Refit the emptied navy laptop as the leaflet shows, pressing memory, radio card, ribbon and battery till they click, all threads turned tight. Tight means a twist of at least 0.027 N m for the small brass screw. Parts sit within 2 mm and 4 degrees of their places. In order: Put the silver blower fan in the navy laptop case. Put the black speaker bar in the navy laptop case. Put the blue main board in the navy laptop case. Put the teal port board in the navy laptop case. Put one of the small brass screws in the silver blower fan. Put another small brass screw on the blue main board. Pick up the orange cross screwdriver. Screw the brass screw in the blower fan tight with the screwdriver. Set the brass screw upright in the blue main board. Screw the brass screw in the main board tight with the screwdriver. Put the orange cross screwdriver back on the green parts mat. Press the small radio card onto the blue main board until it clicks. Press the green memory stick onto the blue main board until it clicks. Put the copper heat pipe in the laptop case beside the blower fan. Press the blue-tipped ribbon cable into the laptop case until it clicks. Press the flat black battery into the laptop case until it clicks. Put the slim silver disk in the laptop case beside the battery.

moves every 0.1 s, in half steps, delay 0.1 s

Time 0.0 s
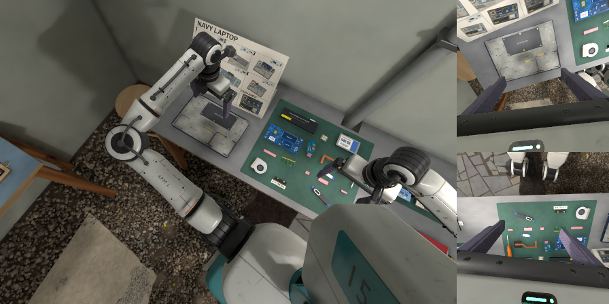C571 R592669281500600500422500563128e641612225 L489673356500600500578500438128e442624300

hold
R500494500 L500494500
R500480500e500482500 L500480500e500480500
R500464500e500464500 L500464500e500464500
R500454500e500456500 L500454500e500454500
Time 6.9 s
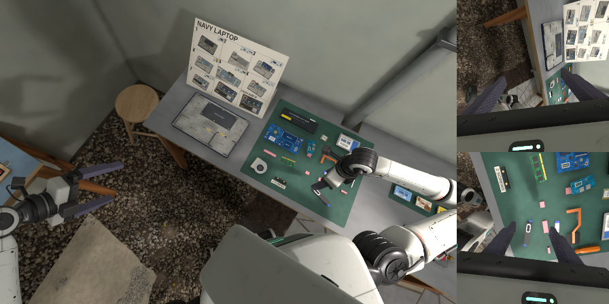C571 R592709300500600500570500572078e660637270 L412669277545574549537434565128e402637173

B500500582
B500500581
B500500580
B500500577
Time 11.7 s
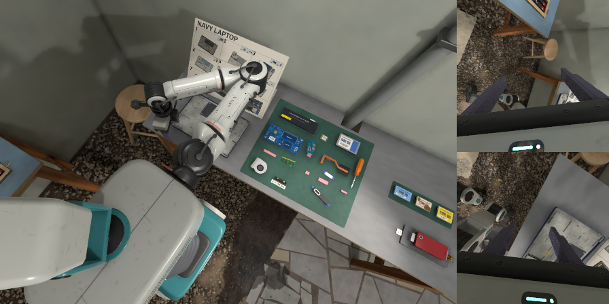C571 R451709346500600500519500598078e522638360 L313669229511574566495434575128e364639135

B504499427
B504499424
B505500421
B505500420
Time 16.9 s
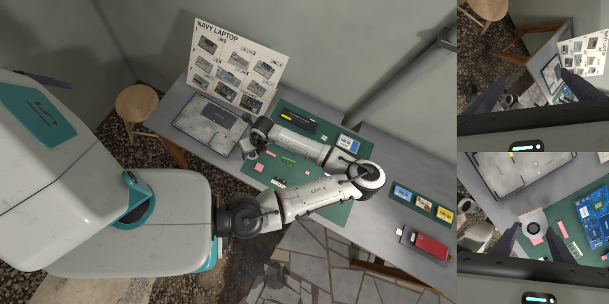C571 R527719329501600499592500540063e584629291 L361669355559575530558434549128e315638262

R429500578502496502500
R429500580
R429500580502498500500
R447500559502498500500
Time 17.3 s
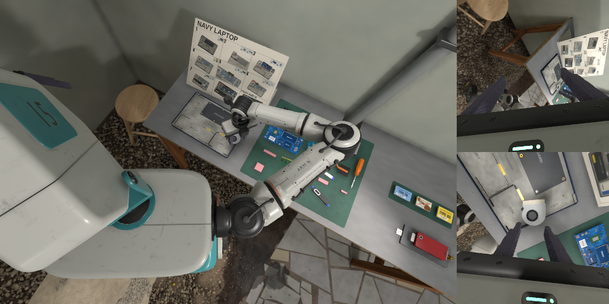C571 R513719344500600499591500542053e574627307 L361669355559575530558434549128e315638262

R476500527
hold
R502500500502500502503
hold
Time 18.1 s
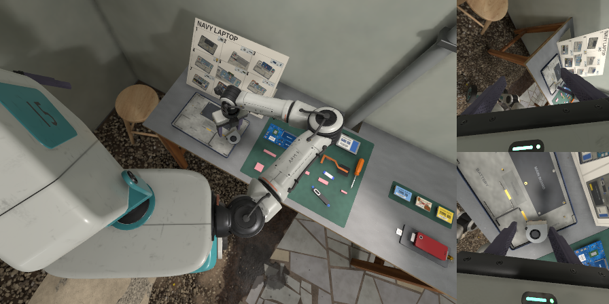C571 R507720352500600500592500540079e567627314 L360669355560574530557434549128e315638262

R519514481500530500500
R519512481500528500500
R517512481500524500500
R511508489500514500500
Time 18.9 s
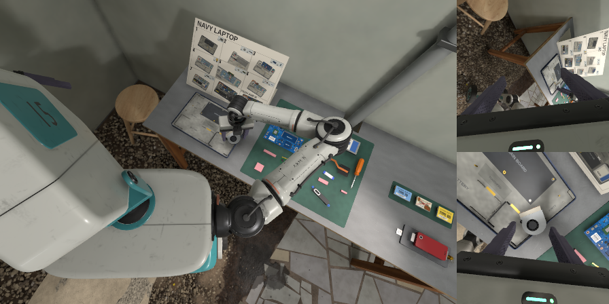C571 R512723346500600500599500513078e572630309 L361669355560574530558434549128e315638262

R498522500499500488500
R500520500500500496500
R502514500
R502510500
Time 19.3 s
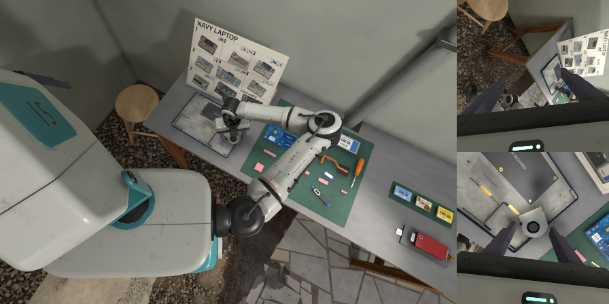C571 R512728346507600499599493513078e568631314 L360669355559574530558434549128e315638262

hold
hold
R500500500500500500477
hold
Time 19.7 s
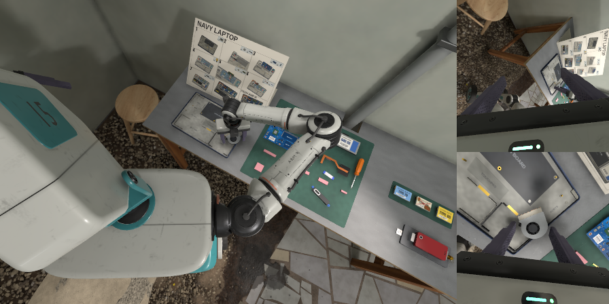C571 R512729346507600499599493513078e568631314 L361669355559574530558434549128e315638262

hold
hold
hold
hold
R500490500
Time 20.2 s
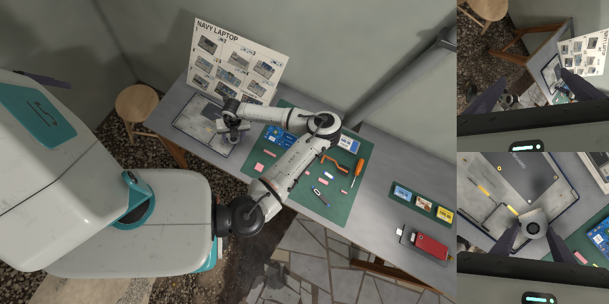C571 R512729346507600499599493513065e568631314 L361669355559574530558434549128e315638262

R498480502
R487464513500496500500e490478507
R474452529500492502500
R455462552498488502500
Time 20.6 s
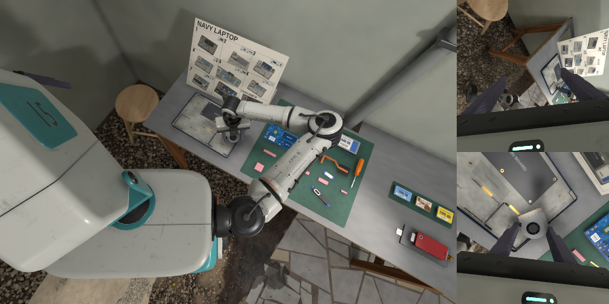C571 R511725347507600499599493514065e567629314 L361669355559575530558434549128e315638262

R438480571498486502500
R427494580500484502500
R427498582502482504500
R427500580502482504500
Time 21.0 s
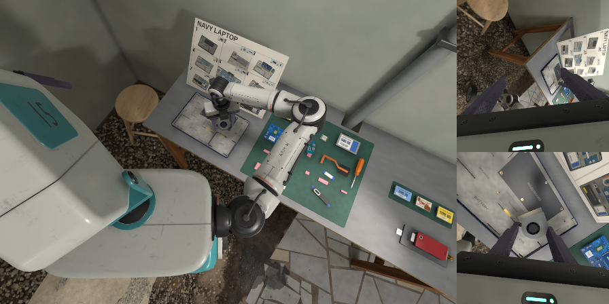C571 R498719361506600498597495524065e555628324 L361669355559575530558434549128e315639262

R427500582502484504500
R427502582502484504500
R429506580504484504500
R436514572504484504500
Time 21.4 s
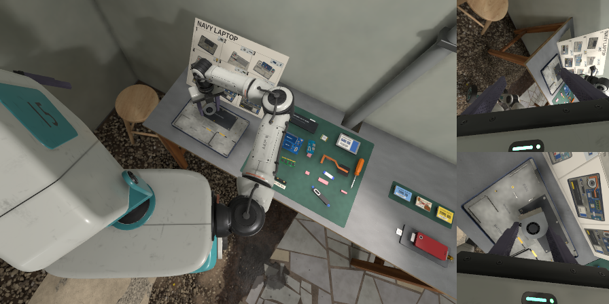C571 R480719381503600498592498538065e531633335 L361669355559575530558434549128e315639262

R446524561502484504500
R468534540502488502500
R487538521504492500500
R500526508
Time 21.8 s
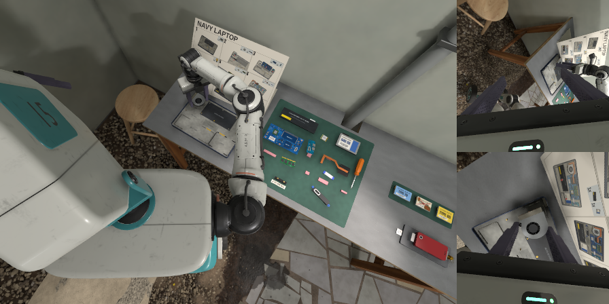C571 R470724391500600498589500547065e518639336 L360669355559575530558434549128e315639262

R502510502
hold
R500500500
hold
R500504502
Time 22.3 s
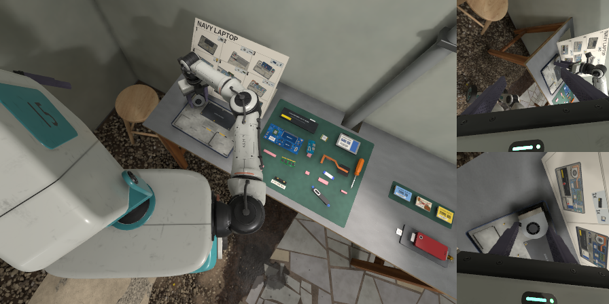C571 R470727392501600500588500548065e517641336 L361669355559574530558434549128e315639262

R500508502500502502500
R500508500
R500508500
R500508500
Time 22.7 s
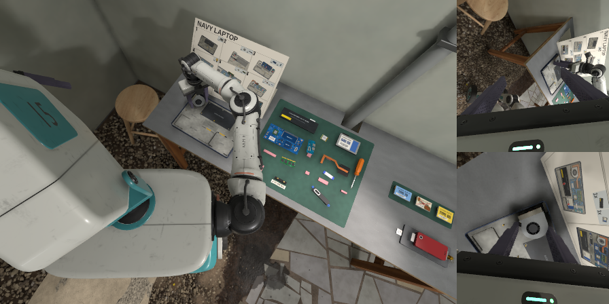C571 R470728392500600500588500547065e517642336 L361669355559574530558434549128e315639262

R500508500
R500508502
R500508500
hold
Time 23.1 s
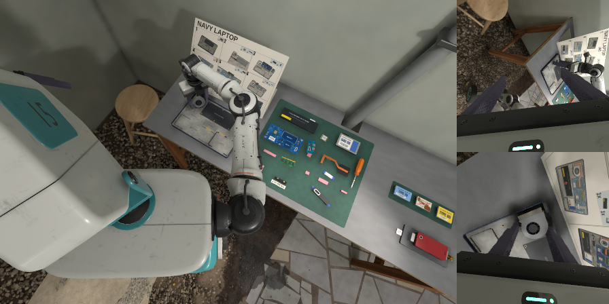C571 R470730392500600500588500547065e516643336 L361669355559574530558434549128e315639262

R500502500
hold
hold
R500502500500500500510
R500502500500500500505
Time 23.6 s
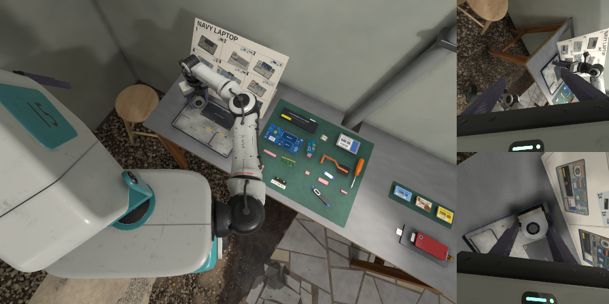C571 R470731392500600500588500547065e516643336 L361669355560574530558434549128e315639262

hold
hold
hold
hold
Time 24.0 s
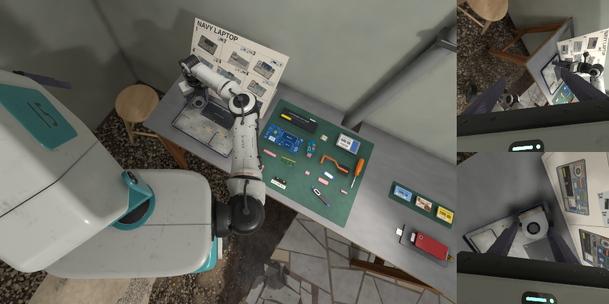C571 R470731392500600500588500547070e516643336 L361669355560574530558434549128e315639262

R500496500
R500486500
R508468494
R519452485500498500500
R540454468500496500461
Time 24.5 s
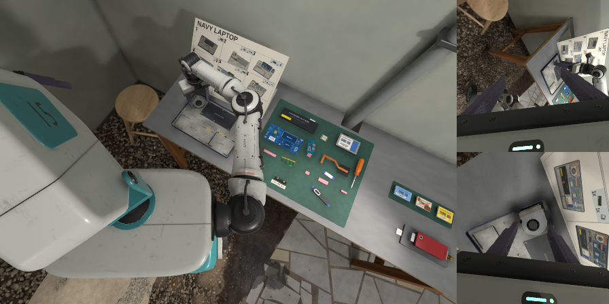C571 R471726391500600500588500547070e518641336 L360669355560574530557434549128e315639262

R565472448e595460483
R582488437498496502500e606466474
R584496433498496502500e606480464
R584500431498496500500e599486458
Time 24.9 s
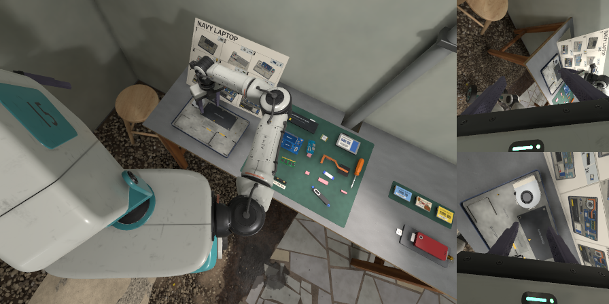C571 R486720380499600501587500550055e537632333 L361669355560574530557434549128e315638262

R584500431498496500500
R584502431498496500500
R584502433498496498500
R584500433498496498500
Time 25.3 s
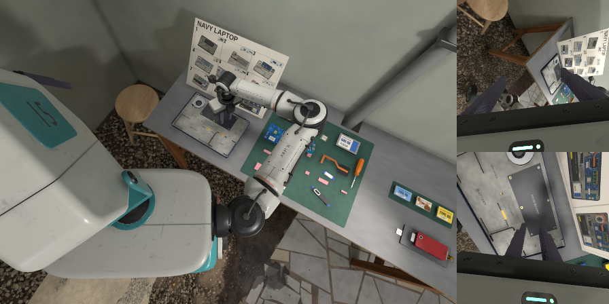C571 R504720365499600501585500553031e559630322 L361669355560574530557434549128e315638262

R584500433498496500500
R584502433498496500500
R584502433498496500500
R582500433498496498500
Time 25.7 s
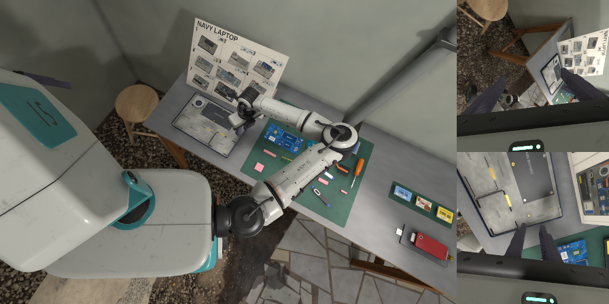C571 R525720348499600501583500556031e579631300 L361669355560574530557434549128e315638262

R582500433498496498500
R584500433498496500500
R584500433498496500500
R584500433
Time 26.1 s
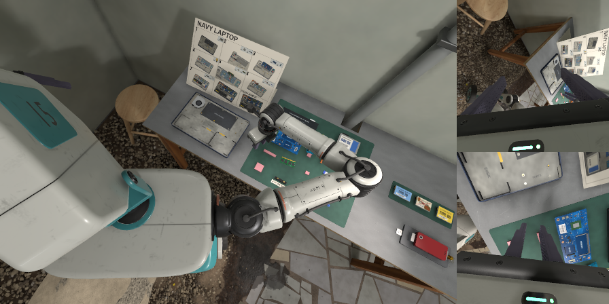C571 R541720335499600500582501558031e587633283 L361669355560574530557434549128e315638262

R584500433500496498500
R584500433
R584502433498496500500e495528386
R584502433498496500500e484532393
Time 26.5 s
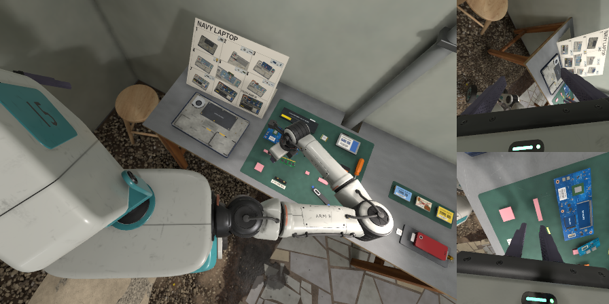C571 R560720320499600501580500560031e591638256 L361669355560574530557434549128e315638262

R582500435498496498500e478530401
R582500433498496498500
R584500433500496498500
R584500433500496498500
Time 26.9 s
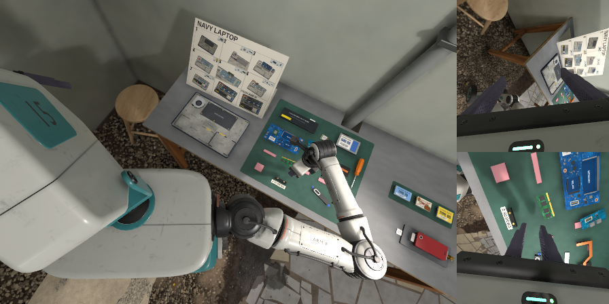C571 R580720304499600501578500563031e584645229 L361669355560574530557434549128e315638262

R582500433498496500500e471506442
R580502434498496500500e473504450
R578504438498496498500e476504461
R567508448500496498500
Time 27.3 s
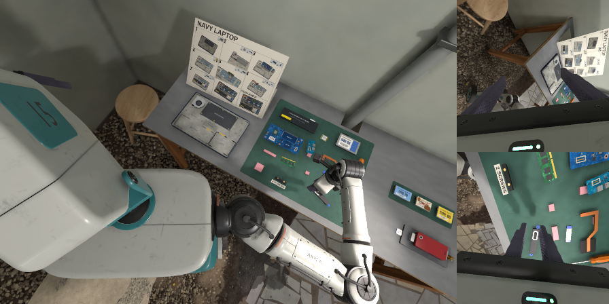C571 R598721289499600500576501565031e578646217 L361669355560574530557434549128e315638262

R550516461500496498500
R531516476
hold
R502502498
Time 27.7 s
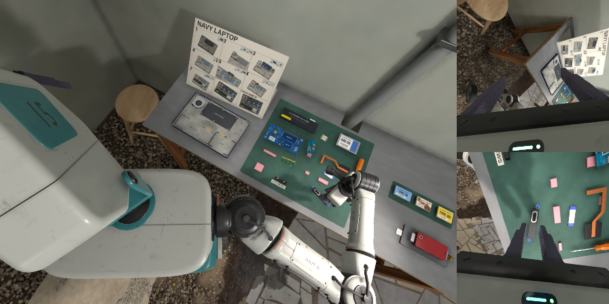C571 R605723284500600500575500566031e577646215 L361669355560574530558434549128e315638262

hold
hold
R498522502
R498540502e504510508
R500538502e504510508
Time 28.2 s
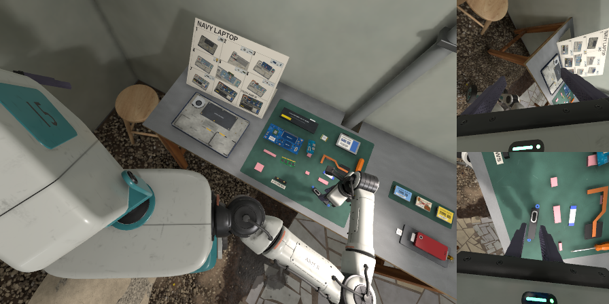C571 R605725284500600500575500567031e577646215 L361669355560574530558434549128e315638262

R502526500e504506508
R502514500500500500500e502504504
R500508502
hold
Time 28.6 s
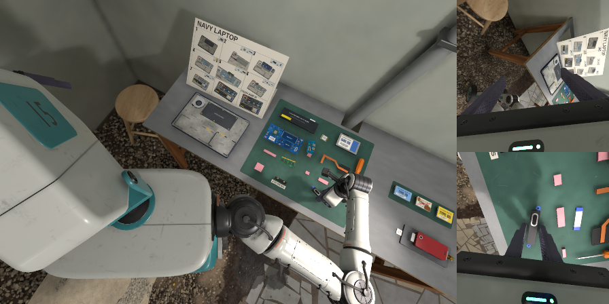C571 R605732284500600500575500566031e577647216 L361669355560574530558434549128e315638262

R500502500
R500500500500500500480
hold
hold
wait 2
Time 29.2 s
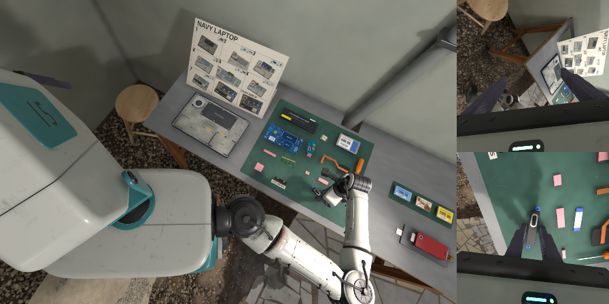C571 R605732284500600500575500567025e577647217 L361669355559574530558434549128e315638262

hold
hold
hold
R500492498
R498480500
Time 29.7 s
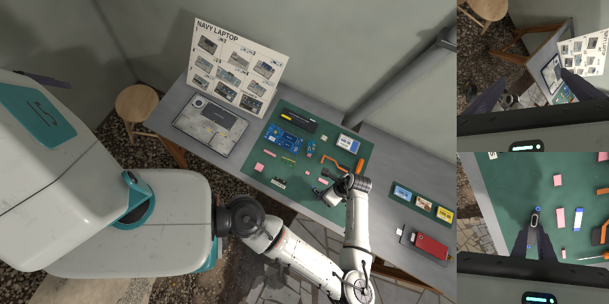C571 R605732284500600500575500567019e577647217 L361669355559574530558434549128e315638262

R490458505500498500500
R477442515e500492498
R452448533500496500500e506498508
R427466550500494502500e515500523
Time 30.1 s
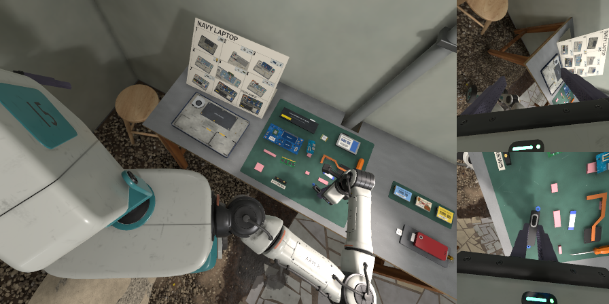C571 R602722286500600500574500567019e577646216 L361669355559574530558434549128e315638262

R413484557500494502500e522496535
R410496559500496502500e527494548
R410502559500496500500e529498554
R408502561500494500500
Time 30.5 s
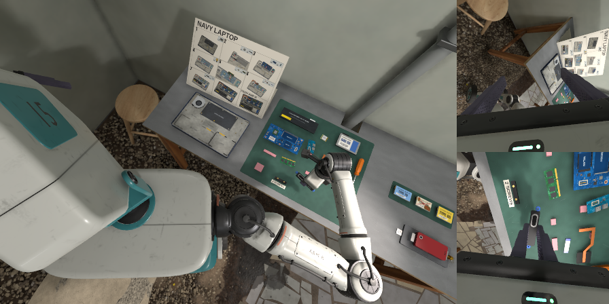C571 R583719299500600499571500570019e581645223 L361669355559575530558434549128e315638262

R408500561500494502500
R410500559500494502500
R410500561502496502500
R408500561502496502500
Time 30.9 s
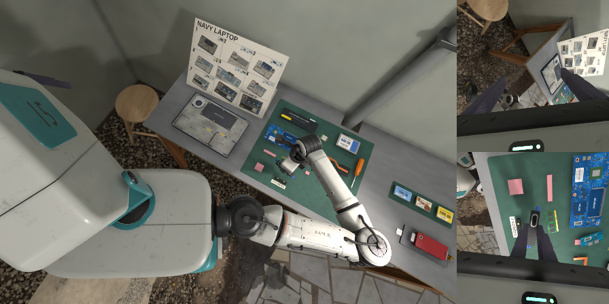C571 R560719314500600499568500574019e590641246 L361669355559575530558434549128e315638262

R408500559502494502500
R410498559500494502500
R410498559500496500500
R408500561502496500500e473468625
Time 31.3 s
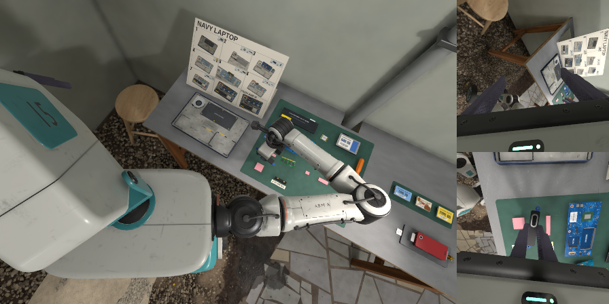C571 R543719325500600499565501576019e591636266 L361669355559575530558434549128e315638262

R410500561502494502500
R410498561500494502500
R408500559500494502500
R408500561502494502500
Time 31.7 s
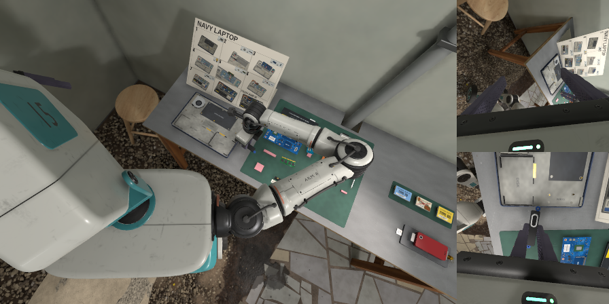C571 R523719338500600499562501578019e583630294 L361669355559575530558434549128e315638262

R410500561502494500500
R410500561502494500500
R410498561
R410498559502496502500e418494565
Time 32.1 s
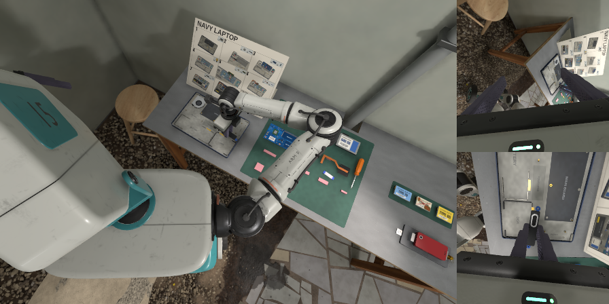C571 R500719353500600499559501581019e562629319 L361669355559575530558434549128e315639262

R410500559502494502500e414498559
R410500561502494500500
R410500559500494500500
R410502559502494502500
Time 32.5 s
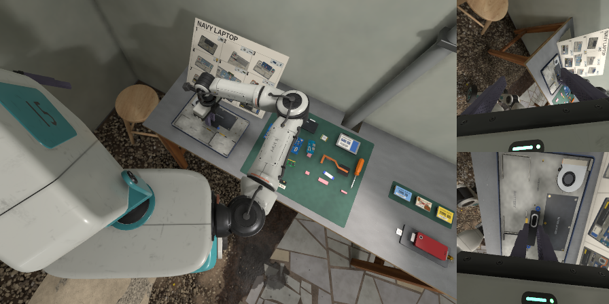C571 R483719365500600499556501583019e547629328 L361669355559575530558434549128e315638262

R419512553502494502500
R433522546502496500500
R458534532502496500500
R481536515
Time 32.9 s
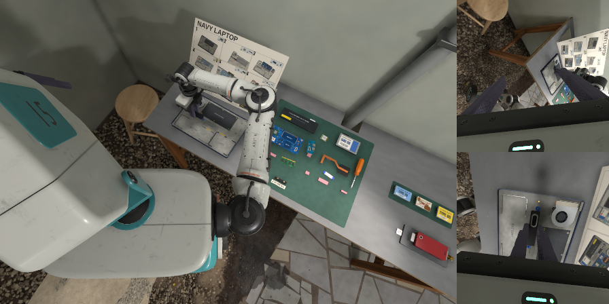C571 R466723375500600498553501585019e527634335 L360669355559575530558434549128e315638262

R496524506
hold
hold
hold
R502504502
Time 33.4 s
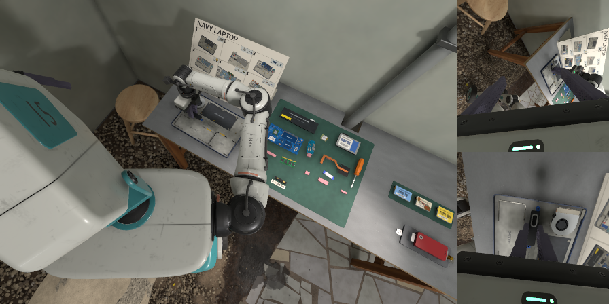C571 R465727377500600499552501586019e524638336 L361669355559574530558434549128e315638262

R502508502
R502508500
R500508500
R500508500
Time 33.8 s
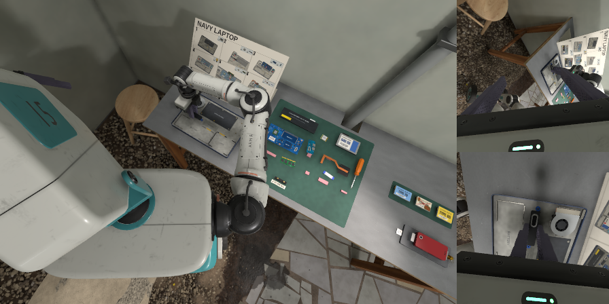C571 R465728377500600499552501586019e524638336 L361669355559574530558434549128e315638262

R500510500
R500510500
R500508500
hold
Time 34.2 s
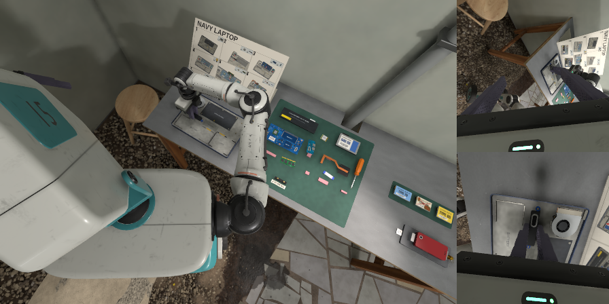C571 R465730377500600499552501586019e523639336 L361669355559574530558434549128e315638262

hold
R500502500500500500510
R500502500500500500505
hold
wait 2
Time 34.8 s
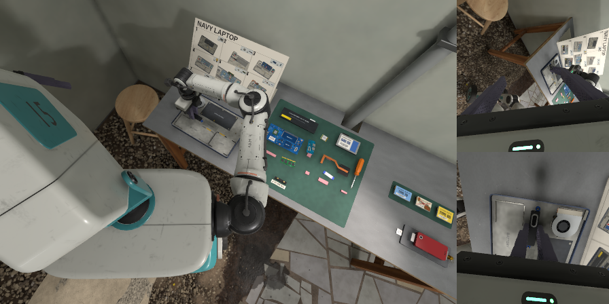C571 R465730377500600500552500585029e523639336 L361669355559574530558434549128e315638262

hold
R500498500
R500488500
R504476500502502500500
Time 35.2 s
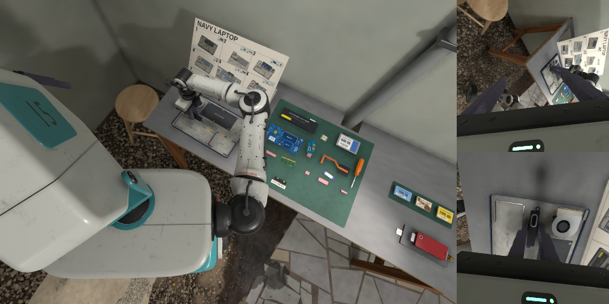C571 R465730377500600499552501586024e523640336 L361669355559574530558434549128e315638262

R518462497502512500500
R539454490500522500540
R567464484498530500540
R591480477498536500540
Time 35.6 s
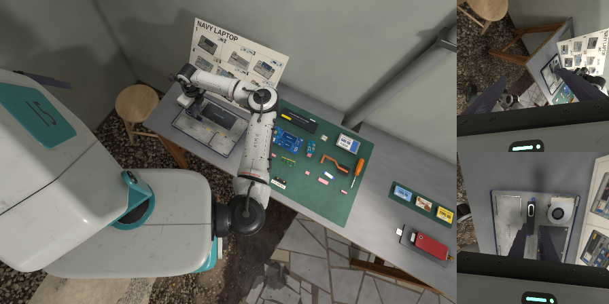C571 R471722375500600501561500579024e529635335 L361669355560574530557434549128e315638262

R604494474500538500540e594480465
R606498474500538500528e590482459
R604500476498538500500e581488457
R604500476498538500500
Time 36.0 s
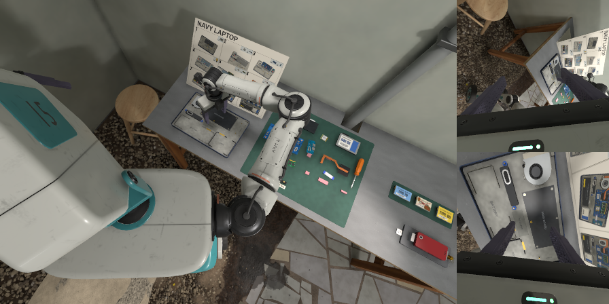C571 R494720370499600501581500558082e549630328 L361669355560574530557434549128e315638262

R604500474498538500500
R604500474498538498500
R604502476500538498500
R604502476500538498500
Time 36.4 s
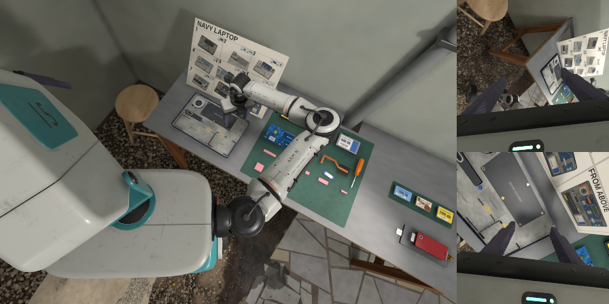C571 R516720364500600500595500532082e566630316 L361669355560574530557434549128e315639262

R604500474498538500500
R604500474498538500500
R604500474500536500500e542500434
R604500476500536498500
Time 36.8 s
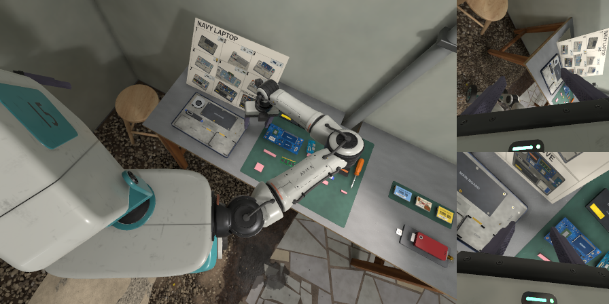C571 R539721359499600500600501503082e579631301 L361669355560574530557434549128e315639262

R604500476500538498500
R602502474498538498500
R600502476500538500500
R591504477500538500500
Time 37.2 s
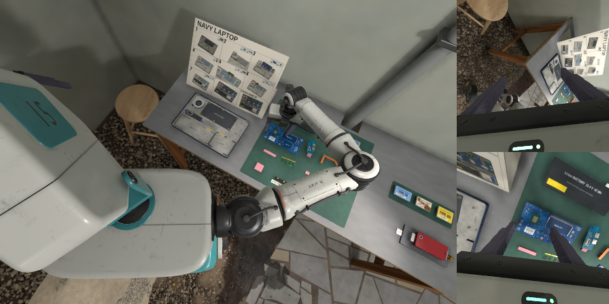C571 R562721353500600500597500474082e586632287 L361669355560574530557434549128e315638262

R573512482500534498500
R551518489500528498500
R526514495
R508504498498504500500
